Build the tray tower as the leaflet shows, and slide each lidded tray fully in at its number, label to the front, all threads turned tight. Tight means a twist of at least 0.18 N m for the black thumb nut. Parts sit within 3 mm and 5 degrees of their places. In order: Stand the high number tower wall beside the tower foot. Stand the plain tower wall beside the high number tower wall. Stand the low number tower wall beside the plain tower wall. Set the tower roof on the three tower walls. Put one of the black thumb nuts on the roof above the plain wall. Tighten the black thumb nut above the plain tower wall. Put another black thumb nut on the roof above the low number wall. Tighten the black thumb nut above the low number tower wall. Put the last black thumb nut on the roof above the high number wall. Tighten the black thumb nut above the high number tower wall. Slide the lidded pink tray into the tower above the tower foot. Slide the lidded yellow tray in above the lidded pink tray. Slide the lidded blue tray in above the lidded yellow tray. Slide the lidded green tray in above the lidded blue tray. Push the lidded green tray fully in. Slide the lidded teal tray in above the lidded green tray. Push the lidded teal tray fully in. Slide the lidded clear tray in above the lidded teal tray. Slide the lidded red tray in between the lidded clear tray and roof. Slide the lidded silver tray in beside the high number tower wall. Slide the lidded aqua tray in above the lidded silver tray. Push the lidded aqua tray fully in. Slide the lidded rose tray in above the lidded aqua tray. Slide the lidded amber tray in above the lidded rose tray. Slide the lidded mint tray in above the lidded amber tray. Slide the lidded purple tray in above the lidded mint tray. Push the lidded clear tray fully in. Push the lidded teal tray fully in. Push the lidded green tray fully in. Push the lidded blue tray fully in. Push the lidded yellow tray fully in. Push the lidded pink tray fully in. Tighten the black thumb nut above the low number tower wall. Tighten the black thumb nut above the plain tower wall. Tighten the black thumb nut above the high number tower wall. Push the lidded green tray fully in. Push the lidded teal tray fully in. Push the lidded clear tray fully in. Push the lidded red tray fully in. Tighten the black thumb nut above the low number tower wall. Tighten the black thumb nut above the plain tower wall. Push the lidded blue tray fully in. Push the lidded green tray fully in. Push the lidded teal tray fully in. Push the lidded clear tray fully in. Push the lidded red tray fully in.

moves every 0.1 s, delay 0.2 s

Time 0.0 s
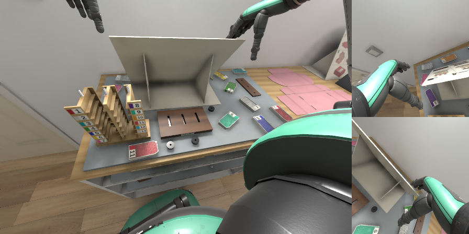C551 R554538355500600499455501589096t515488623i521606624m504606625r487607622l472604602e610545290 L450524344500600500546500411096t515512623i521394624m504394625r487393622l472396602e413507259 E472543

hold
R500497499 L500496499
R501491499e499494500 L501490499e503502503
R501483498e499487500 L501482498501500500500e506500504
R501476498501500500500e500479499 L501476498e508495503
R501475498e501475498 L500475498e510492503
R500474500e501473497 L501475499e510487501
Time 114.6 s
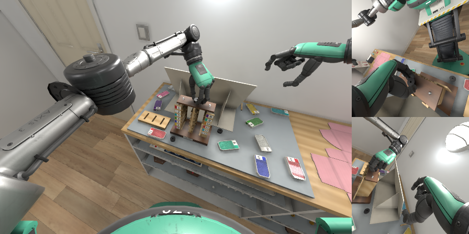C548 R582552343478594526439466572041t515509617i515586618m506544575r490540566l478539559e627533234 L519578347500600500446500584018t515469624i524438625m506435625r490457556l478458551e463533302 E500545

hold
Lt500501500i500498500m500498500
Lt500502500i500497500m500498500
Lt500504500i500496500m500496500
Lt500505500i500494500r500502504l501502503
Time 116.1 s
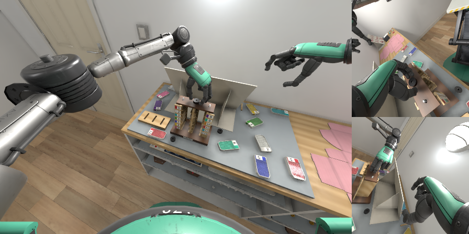C548 R582552343478594526439466572041t515509617i515586618m506544575r490540566l478539559e627533234 L519578347499600500411499545033t515477624i524429625m506429625r490460565l478460557e443534305 E500545

L500500498500452499500l501501501e470469491
L500500499500455499500
L500500499500457499500
L500500499500458499500t500498500i500503500m500503500e505464493
L500500499500458500500t500496500i500505500m500505500e512470495
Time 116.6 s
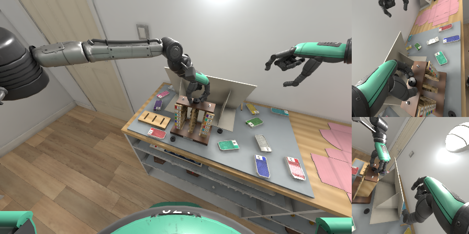C548 R582552343478594526439466572041t515509617i515586618m506544575r490540566l478539559e627533234 L519578347500600500409499458033t515477624i524429625m506429625r490460566l479461559e423523301 E500545

L501500500500457500500m500505500e514494502
L501499500500454500500t500496500i500505500m500501500e520504506
L500499501500448500500t500497500i500505500m500499500
L500499500501453500500t500497500i500505500
L501500499501473501500t500497500i500505500
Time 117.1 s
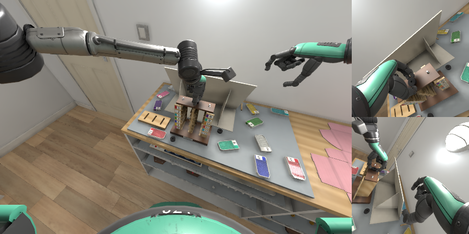C548 R582552343478594526439466572041t515509617i515586618m506544575r490540566l478539559e627533234 L519578346501600499468499405023t515472624i524435625m506433625r490460566l479461559e428513300 E500545

L500500499500500501500t500496500i500499500
L499500500499529500500t500499500i499501500m500501500e476503498
L498500500499548500500t500496499i499504499m500503499r500500499l500500499
L498500500500551500500t500493498i499507498m500505498r500500497l500500498
L499500500500548499500t500491497i499507498m500506498l501500497
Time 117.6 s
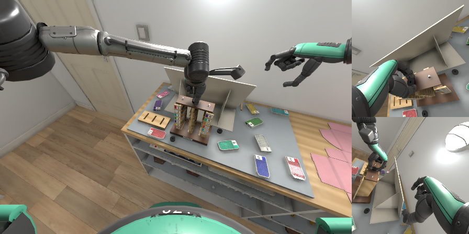C548 R582552343478594526439466572041t515509617i515586618m506544575r490540566l478539559e626533234 L519578346500600500473500404020t515470624i524437626m506432626r490460566l479461559e433513301 E500545

L500499500500546499500r500500497
L501499501500545499500t499493498m500506498r500500497l501499497
L501498501500544500500
L500498502499546500500i500501500r500500497l500500498e512540506
L500499501499549499500r499500497l500500498
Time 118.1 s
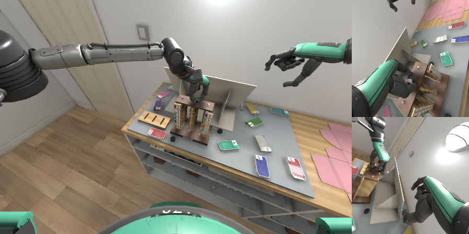C548 R582552343478594526439466572041t515509617i515586618m506544575r490540566l478539559e627533234 L519579347499600500409500459011t517466623i523445624m506434625r491460562l479461555e421524301 E500545

L500500501499553499500m500506498l500500498
L500499501500556500500t498493498r500499497l500499498
L501499500500551500500
L501499499500542500500e555490499
L501499500500536500500i500501499m499507498r499499498l500499499
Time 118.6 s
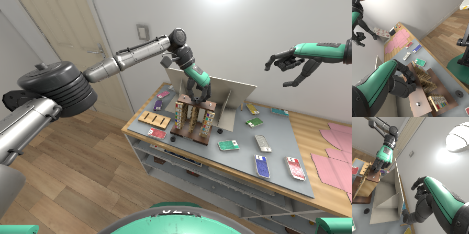C548 R582552343478594526439466572041t515509617i515586618m506544575r490540566l478539559e627533234 L519579347500600500413500549011t517466623i523446624m507434625r490459558l479460552e438538305 E500545

L500498500501528501500t499497499i500501500m500504499r500499499
L500498499501514501500t500499500i500499500m500501500r500500501l500500501
Lt500501500m501499500l500501501
Lt500502500i500497500m500498499r500501501
Lt499502500i500497501m500498500
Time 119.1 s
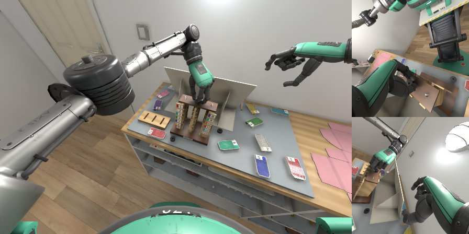C548 R582552343478594526439466572041t515509617i515586618m506544575r490540566l478539559e626533234 L519578347501600500445501584012t517466624i523446624m507433625r490458557l478459552e462534302 E500545

Lt499503500i500496501m500497500
Lt499507500i500488501m500494500r500500502l501500502
Lt499508501i501487501r500501504l501502503
Li501487501l501501505
Li501494500m500499500r500502503
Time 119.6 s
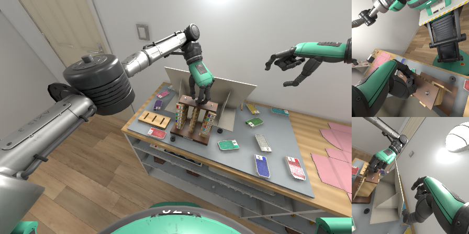C548 R582552343478594526439466572041t515509617i515586618m506544575r490540566l478539559e627533234 L519578347500600500445500584024t516472624i523437625m507428625r490459559l479460553e463533302 E500545

L499500500500494500500t499502500i500499500m500502500r500500502l500500503e488498504
L500500500500481500500m500503500r500500502
L499500500500470500500l500500502
L498500499500465499500r500500502
L499499499500456499500e441499500
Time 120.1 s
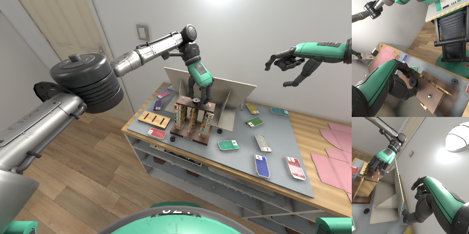C548 R582552343478594526439466572041t515509617i515586618m506544575r490540566l478539559e626533234 L519578347499600500431500572033t515477624i524429625m507428625r491461564l479461558e456534304 E500545

L500499499500447499500
L500499499500447499500r499499501e452483493
L501500498500451499500e466472491
L500500499500454499500
L500499499500457499500
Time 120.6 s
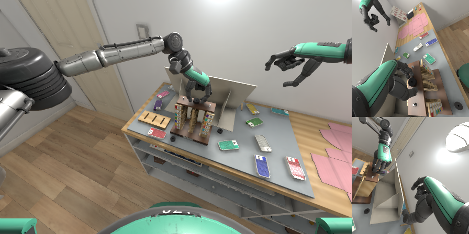C548 R582552343478594526439466572041t515509617i515586618m506544575r490540566l478539559e627533234 L519578347499600500400499495033t515477624i524429625m507429625r490460566l479461559e428531303 E500545

L500500499500458500500i500501500m500501500
L500500499500457500500t500496500i500505500m500505500
L501500499500456500500e512491501
L501499500500454500500t500496500i500505500m500505500e518502505
L501499501500449500500t500496500i500505500m500505500
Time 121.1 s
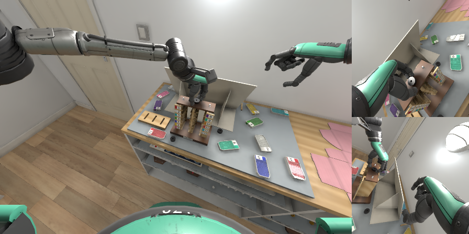C548 R582552343478594526439466572041t515509617i515586618m506544575r490540566l478539559e627533234 L519578346500600500434500425029t515475624i524432625m507431625r490460566l479461559e424514300 E500545

L500500501501449500500t500496500i500505500m500499500
L501499500501468501500t500496500i500505500
L500500499500494501500t500501500
L499500499499524500500t501497499i499502499m499505499e481501498
L498500500499545500500t502492498i499504499m499507499r500500497l500500498
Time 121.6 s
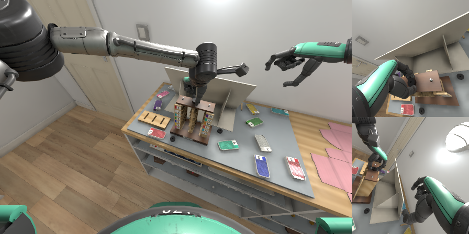C548 R582552343478594526439466572041t515509617i515586618m506544575r490540566l478539559e626533234 L520578346500600500500500400021t514471625i524438626m507432625r490460566l479461559e437513302 E500545

L498500500500551500500t501493499i499502499m500505499l501500497
L499499500500549500500t499493498i500503499r500500497
L500499500500546499500t498493498i500504498m500504499r500500497l501499497e481519500
L501499500500545499500t498492497i499505498
L501499501500544499500t498491497m500505498r500500497l500500498
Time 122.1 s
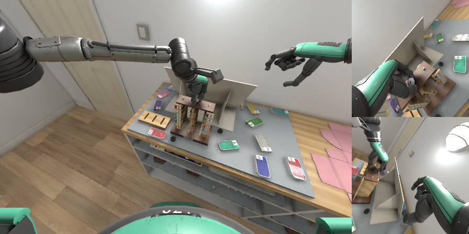C548 R582552343478594526439466572041t515509617i515586618m506544575r490540566l478539559e627533234 L519578346499600500429499429018t516470624i524439625m506435625r490460563l479461557e424518301 E500545

L500500501499544499500i499504499r500499497l500500498e508524505
L500499501499544500500t499490498i500505499m500506498l500500498
L500498501500547500500r500499497l500499498
L500498501500552500500
L501499500500553499500
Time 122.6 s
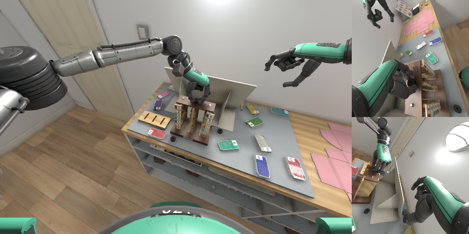C548 R582552343478594526439466572041t515509617i515586618m506544575r490540566l478539559e627533234 L519579347499600500400499503018t515470624i524440625m506435625r490459559l479460553e426530303 E500545

L501499499500546500500i499504499r500499499l500499499e557499501
L500499500500538501500
L500499501501533501500
L500499500501522500500t498490497r500499499l500499499
hold
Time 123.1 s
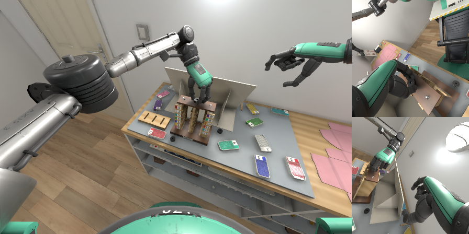C548 R582552343478594526439466572041t515509617i515586618m506544575r490540566l478539559e627533234 L519578347501600499435501576017t515470624i524440625m506435625r490458557l478459552e452534304 E500545

hold
L498499500500500501500
hold
hold
Lt499492498i499503499m500505498
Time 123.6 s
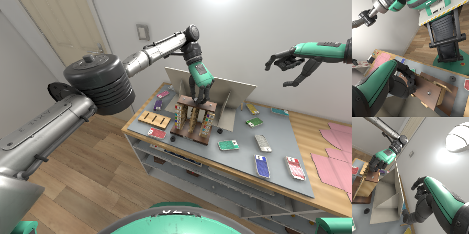C548 R582552343478594526439466572041t515509617i515586618m506544575r490540566l478539559e627533234 L519578347501600500446501584017t515470624i524440625m506435626r490458556l478458551e463533302 E500545

Lt500497499i500501499m500502499
Lt500501500i500499500m500499500
Lt500501500i500499500m500499500
Lt500502500i500498500m500498500
Lt500502500i500498500m500498500
Lt500505500i500494500m500495500r500500501l500500501
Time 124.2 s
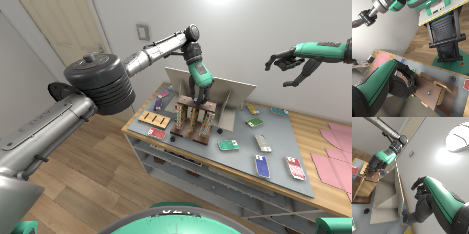C548 R582552343478594526439466572041t515509617i515586618m506544575r490540566l478539559e627533234 L519578347500600500446500584021t515471624i524438625m506434626r490458556l478458551e463533302 E500545

Lt500505500i500492500m500496500r500500503l501502503
L500499500r500501504l501502505
Lr500502507l500501503
L500500500500498500500r500500504l501502503
L500500500500487500500r500500503l501502503
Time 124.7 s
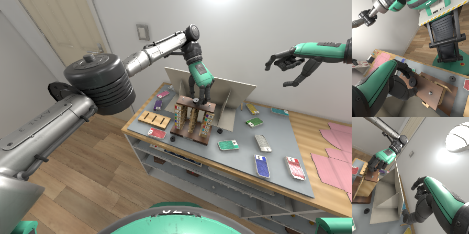C548 R582552343478594526439466572041t515509617i515586618m506544575r490540566l478539559e627533234 L519578347500600500446500584033t515477624i524430625m506429626r490459560l478460555e464533302 E500545

L500500499500474500500r500500502e451503510
L499500499500468500500l500500502
L498500499500461500500r500500502
L499500499500451499500r500500502l500500501e438497497
L500500498500446499500r500501501l500500501
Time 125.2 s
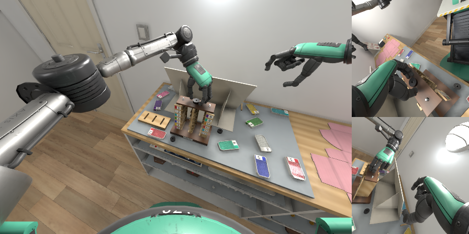C548 R582552343478594526439466572041t515509617i515586618m506544575r490540566l478539559e627533234 L520578347499600500418499558033t515477624i524429625m506429626r490459564l479462558e448534305 E500545

L500500498500449499500e459477492
L500500499501453499500
L500500499501455499500
L501499499500457499500e497463492
L500500499499458499500t500496500i500503500m500505499
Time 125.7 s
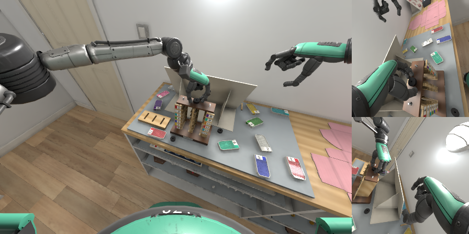C548 R582552343478594526439466572041t515509617i515586618m506544575r490540566l478539559e627533234 L519578347499600500405499470033t515477624i524429625m506429626r490460566l479461559e424525302 E500545

L500500499500458500500t500495500i500504500m500506499e513476497
L500500499500457500500i500504500m500506500e515497503
L501499500500453500500t500496500i500504500m500499500
L500500501500447500500t500496500i500504500m500498500
L500499500501456500500t500496500i500505500
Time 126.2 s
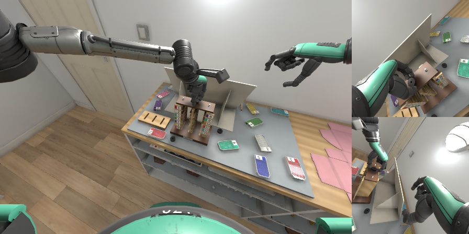C548 R582552343478594526439466572041t515509617i515586618m506544575r490540566l478539559e627533234 L519578346500600499462500407024t515472624i524434625m506433626r490460566l479461559e429513300 E500545

L501500499500477501500t500496500i500499500
L500500500499506501500t500501500i499500500
L499501500499535500500t501496499i499502499m500503499
L498500500500550500500t501494498i499505499m500504499r500500497l501499498e461511497
L498499500500550500500t501492498m500504499
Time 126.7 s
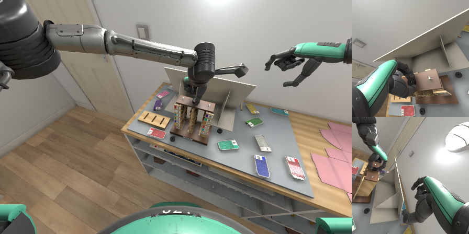C548 R582552343478594526439466572041t515509617i515586618m506544575r490540566l478539559e626533234 L519579347500600499478499402021t515470624i524436625m506432625r490460566l479461559e432513301 E500545

L499499500500548499500i500505499m500504499r500500497l501499497
L501499500500546499500t499491498r500500497
L501498501500544499500t499490497i499505498l500500498
L501498501500544499500i499505499m500504499r500500497l500500498e503538506
L500498501500547499500t499490497i499506499m500505499r500500497l500500498
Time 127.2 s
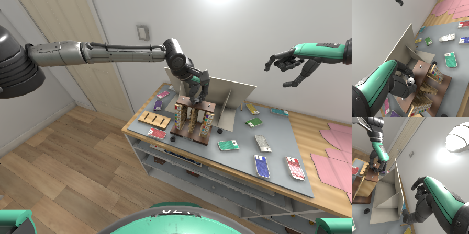C548 R582553343478594526439466572041t515509617i515586618m506544575r490540566l478539559e627533234 L519579346499600500415499447018t516468624i524437625m506433625r490460562l479460556e422521301 E500545

L499500501499550500500l500499498
L500498501500554500500r500499497l500499498
L501499500500556500500
L501499500500549500500
L501500499500540500500m500505498r499499499l500499499e555490498
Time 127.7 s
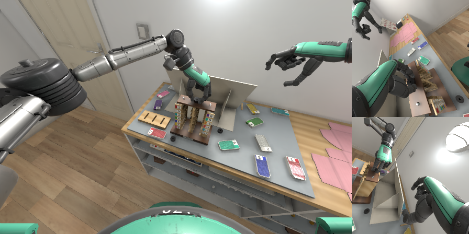C548 R582552342478594526439466572041t515509617i515586618m506544575r490540566l478539559e627533234 L519578347500600500406500535017t516468624i524438626m506433625r491459558l479459553e433536304 E500545

L500499500500535501500t499491497i499505498
L499498500500525501500t500496499i500502499m500502499
L500498499500512501500t501500500i500499500m500499500r501501500l500501501
L499498500501503501500t500501500
Lt500501500i500498500m500498500
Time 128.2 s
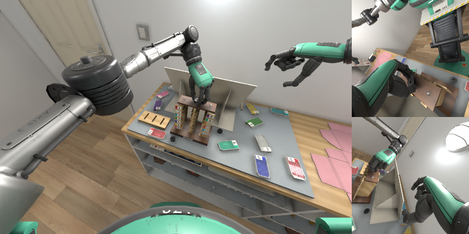C548 R582552343478594526439466572041t515509617i515586618m506544575r490540566l478539559e627533234 L519579347501600499445501583018t516469624i524437625m506433625r490458557l478458552e462534303 E500545

Lt500502500i500498500m500498500
Lt500503500i500496500m500497500
Lt499506500i500493500m500496500r499500503l501501502
Lt499506500i500495500m500498500r499501504l501501504
Lm500500499r499500506l500501503
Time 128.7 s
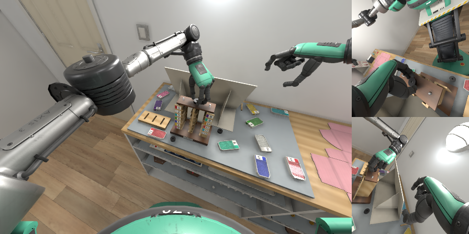C548 R582552343478594526439466572041t515509617i515586618m506544575r490540566l478539559e627533234 L519578347500600500445500584025t516472624i524434626m507430626r491460557l478460553e463533302 E500545

Lm500501500r500500505
L500500500500491500500r500500503l500500502
L500500500500478500500r500500502e457502508
L499500500500469500500r500500502
L498500499500463499500l500500502
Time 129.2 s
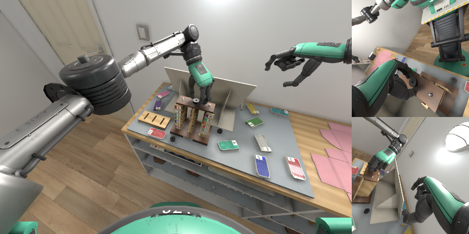C548 R582552343478594526439466572041t515509617i515586618m506544575r490540566l478539559e627533234 L519578347500600500438500578033t515477624i524429626m507429625r490460564l478461557e460534303 E500545

L499500499500454499500e438500498
L500499499500447499500
L500499498500448499500l501500501e454481492
L501499498500451499500e468471491
L500499499500454499500
